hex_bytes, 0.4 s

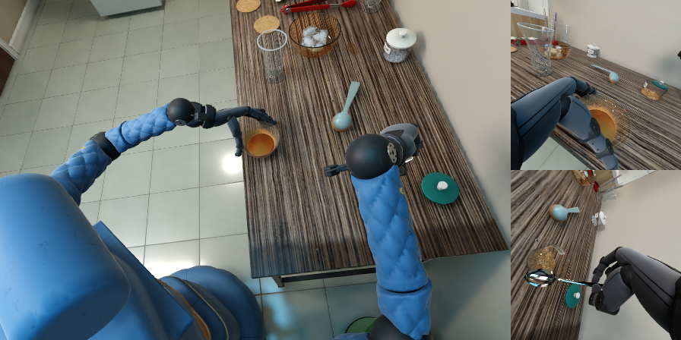R 244 575 286, 52 84 -16, 30 -1 95, 0, tips 17 35 108, 24 51 109, 6 44 65, -13 42 58. L -82 693 452, 59 64 -49, -64 1 -77, 96, tips 18 30 111, 29 -107 123, 6 -106 124, -17 -102 121. Camera 741, -11 89 44, 99 13 0

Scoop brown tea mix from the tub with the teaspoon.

71F8F38589906A0AD3FFF800800800800800800800800800800800800800800800800800800000800800800800800800800800800800800800
